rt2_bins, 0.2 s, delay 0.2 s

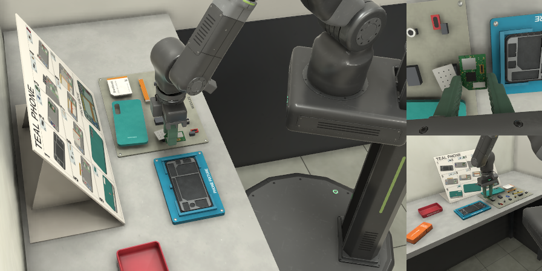R 443 230 50, 0 0 -100, -40 92 0, 32. Camera 285 1229 1060, 6 -71 -71, -99 -14 6

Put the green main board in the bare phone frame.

0 118 145 124 128 128 128 188
